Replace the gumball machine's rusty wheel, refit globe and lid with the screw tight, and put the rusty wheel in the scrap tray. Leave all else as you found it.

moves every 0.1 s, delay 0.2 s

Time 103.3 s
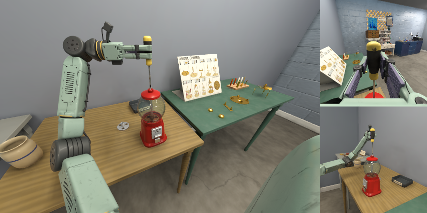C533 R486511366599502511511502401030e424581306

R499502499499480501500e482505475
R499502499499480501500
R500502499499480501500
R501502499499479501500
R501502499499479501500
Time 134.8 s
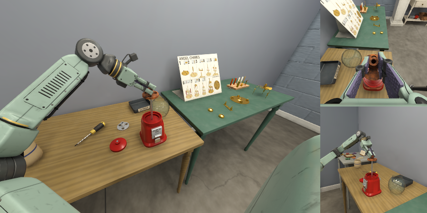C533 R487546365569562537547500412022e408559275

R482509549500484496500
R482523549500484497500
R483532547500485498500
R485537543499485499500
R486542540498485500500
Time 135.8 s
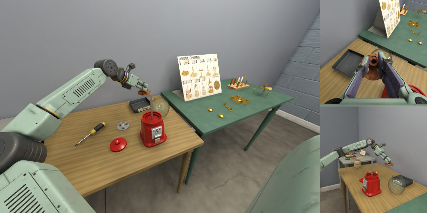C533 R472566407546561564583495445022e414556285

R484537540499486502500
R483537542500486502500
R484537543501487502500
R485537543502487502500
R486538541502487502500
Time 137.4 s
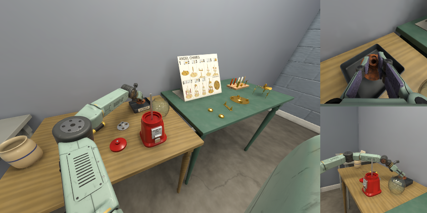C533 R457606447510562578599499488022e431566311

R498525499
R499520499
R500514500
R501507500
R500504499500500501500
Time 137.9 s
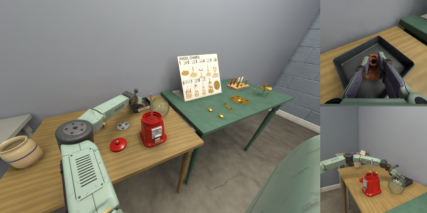C533 R456618447510561579599499488022e430570311

hold
hold
R500503500499500500524
hold
R500502500
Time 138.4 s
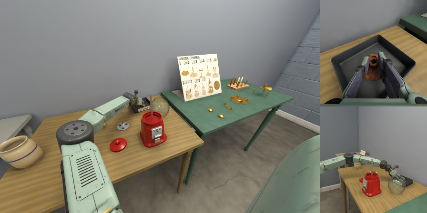C533 R456619447510560579599500488022e430570311

R500496500
R500486500
R499475498
R495470487501499498500
R491471473503498495500
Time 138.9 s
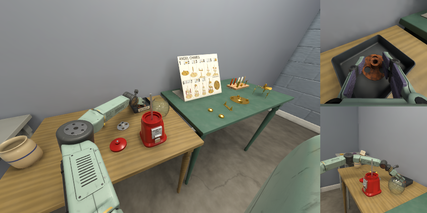C533 R456617447510561579599500488046e431569311

R485481460504497493500
R484492453503497492500
R483498450502498493500
R484499448501499494500
R484501448498501497500
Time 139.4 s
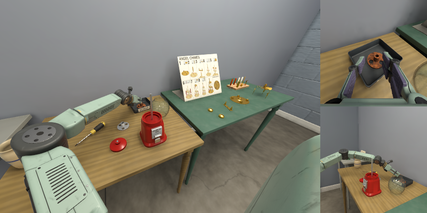C533 R451605432512556582599492492046e419560295

R484503449496503501500e484486455
R484502450496503505500e488486456
R483500449497503507500e486498453
R483498448497504507500e487503450
R484498453498505506500
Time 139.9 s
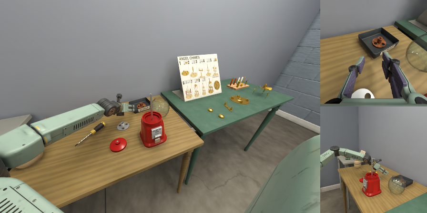C533 R443606404513558580599490491046e408555270

R488505464499504505500
R494511480499503503500
R497511491
hold
hold
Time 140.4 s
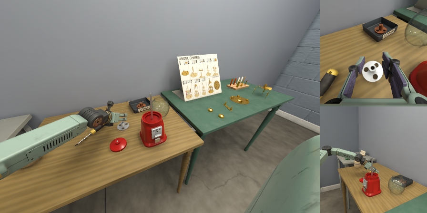C533 R436607384512561578599500484046e404555250

hold
hold
R500510501
R499519501
R499521502
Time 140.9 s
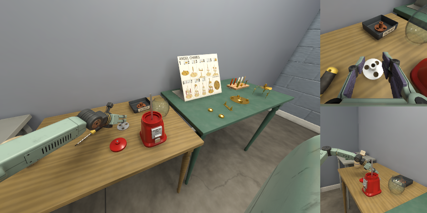C533 R435608383513562578599500484046e404556249

R499518502
R500515502
R500513502
R500508501
R500503500
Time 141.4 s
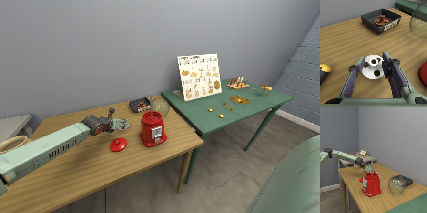C533 R435618384513562578599500484046e402561251

hold
hold
R500500500500500500464
hold
hold
hold
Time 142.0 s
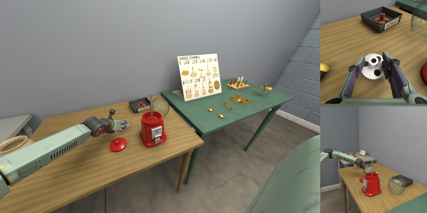C533 R435619384513562578599500484045e402563252

hold
hold
hold
hold
hold
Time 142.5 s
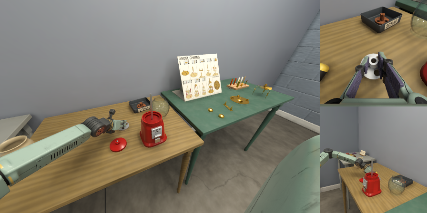C533 R435619384513562578599500484023e402563252

hold
R500498500
R500490500500501500500
R502480499500502500500
R508467495500507501500
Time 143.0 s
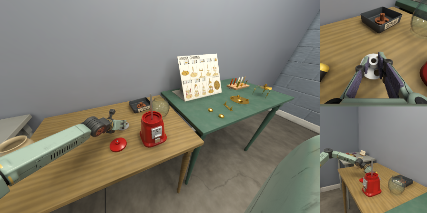C533 R435619384513562578599500484022e402563252

R517457490500513501500
R523455485499516501500
R526456483499518501500
R526455482500519501500
R524454483500520501500
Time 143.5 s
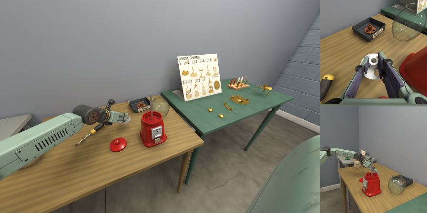C533 R443600379526563573594501466022e403557248

R524454483500520501500
R525453483500519500500
R525456483499518499500
R525455483499518499500
R524455483499518499500
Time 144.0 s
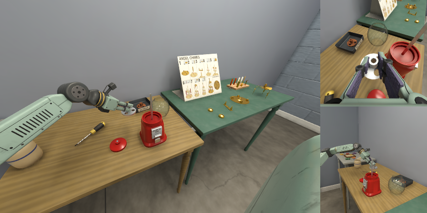C533 R456576370548564561577503436022e402561249

R522455482499516498500
R521454481500516498500
R520457483500515498500
R519468489500513498500
R516482496501509499500
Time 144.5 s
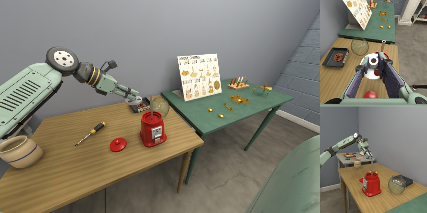C533 R468552361565563542554500416022e404557258

R510492500501505499500
R504497500
hold
R501500500
hold
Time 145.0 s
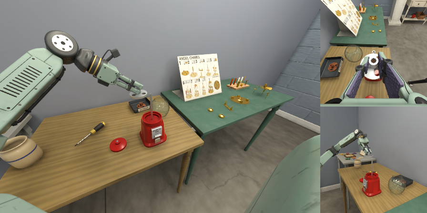C533 R473544359570562535544500410022e406555265

R500500500
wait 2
R509500505
R519500509
R524500511
R523500511500500500500
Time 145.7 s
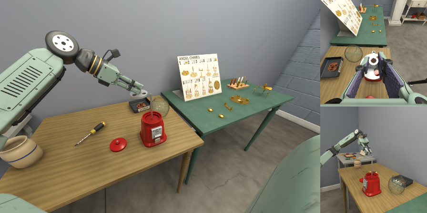C533 R475544360571561535545500411022e407555265

R519501509
R516502507
R508503504500500500500
R503504501
R500505500
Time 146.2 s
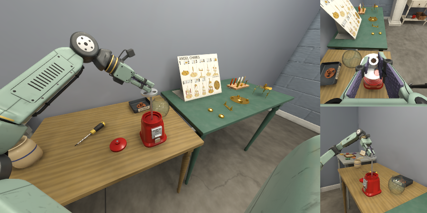C533 R485545365570562535544500410022e409552272

R499505500
hold
R500501500
hold
hold
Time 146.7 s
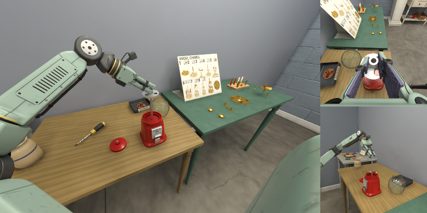C533 R486547365570562535544500410022e409553272

R500518500e496506495
R500537500
R499545500
R499544500
R500544499
R500544499
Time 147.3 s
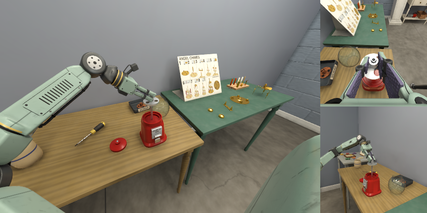C533 R486560365570562535544500410022e407559270

R499542500
R500536500
R500527500
R500517500
hold
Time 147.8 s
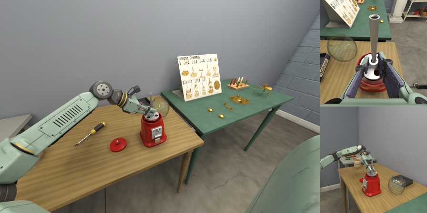C533 R486582365571562535544500410022e403571267

R500501499
hold
R500501500
R500501500500500500540
R500500500500500500540
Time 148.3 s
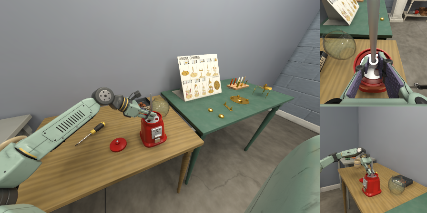C533 R486587365571562535544500410022e403573266

R500498500500500500540
R500492501500500500540
R498487499500500500540
R487484494500500500540
R475484490500500500540
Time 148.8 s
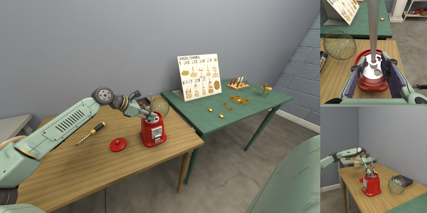C533 R486585365571562535544500410043e403573267

R471482499500501496539
R474483514499502491500
R477493532499502487500e504519523
R481505544499501485500
R495508549500497487500
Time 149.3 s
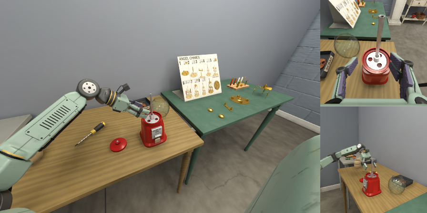C533 R475576365575557534543497410087e402575265

R511505550501492488500
R525502548503488489500
R531503546505487488500
R533503544505486489500
R534502544505486490500
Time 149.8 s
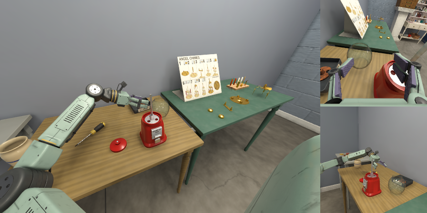C533 R475579390583538541548487413099e408585281

R536499543505485492500
R534498540505484494500
R525503529504487496500
R517510518503491497500
R508509508
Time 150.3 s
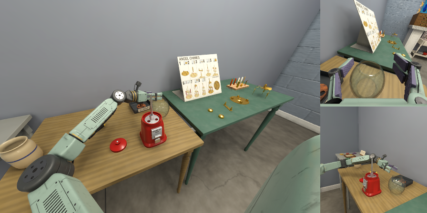C533 R492579412575521563566485426099e414588292

R504504502501498500500
hold
R500500500
hold
hold
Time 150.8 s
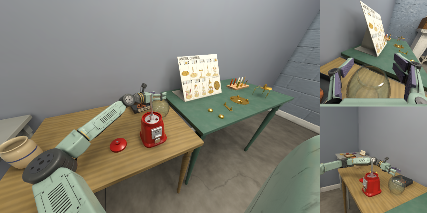C533 R497583417570518569572485432100e415586295

hold
R502510502
R503519504
R503522504
R502517503
R501510501
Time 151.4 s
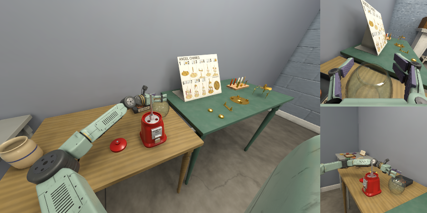C533 R498587419570518569572485432100e416589295

hold
hold
hold
R500500500500500499470
hold
R500500501500500500500
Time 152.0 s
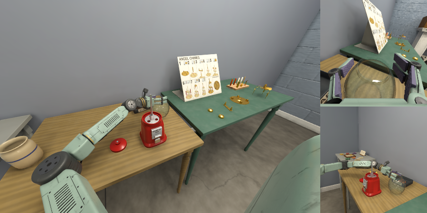C533 R498591419570518569572485432100e417592296

hold
hold
hold
hold
hold
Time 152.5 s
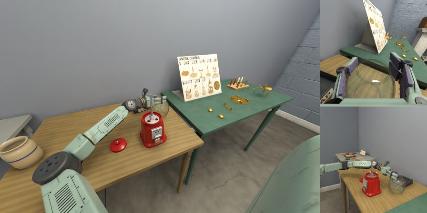C533 R498591419570517569572485432082e417593296

hold
hold
R500495499
R500487499
R499473497
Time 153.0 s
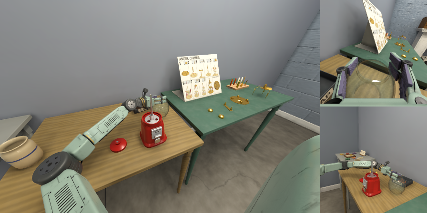C533 R498591419570517569572485432081e417593296

R497461492500502500500
R494453486500503500500e493475492
R491449481e491473488
R492451478501502500500e492474486
R492450476501503500500
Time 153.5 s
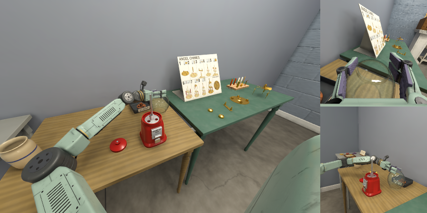C533 R497576416571518568570485430081e415583294

R492453475500503500500
R491451475500502500500
R492451475500502500500
R493451477501503500500
R493451479501503499500
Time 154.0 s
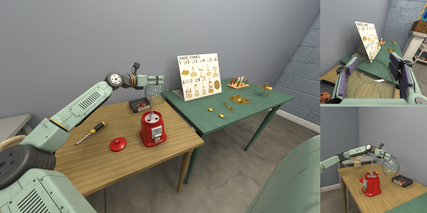C533 R492549403574518565568485428081e411568286

R494449481500504499500
R496450479500504500500
R496452476501505500500
R497460470501506500500
R497469463500507499500
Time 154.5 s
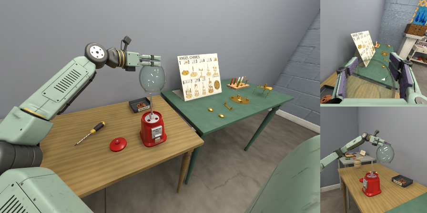C533 R489523391578518560563485424081e412558282

R499481459500507499500
R499493461500507500500
R500505469500506500500
R500514480500504500500
R500525490500503500500
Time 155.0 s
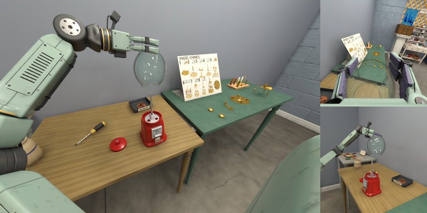C533 R488509372584518551554485417081e410555276

R500535496
R500543499
R500546500
R500544500e493526490
R500543501
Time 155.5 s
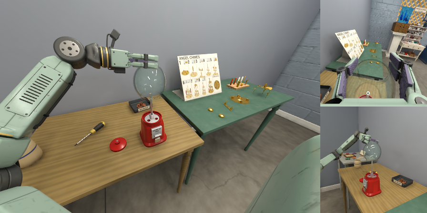C533 R488524367586518548550485415081e405567271

R500539500
R500533500
R500521500
R500510500500500500500
hold
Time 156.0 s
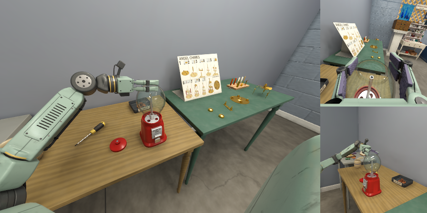C533 R488546367586517548550485415081e403581267

R500501499
hold
hold
hold
hold
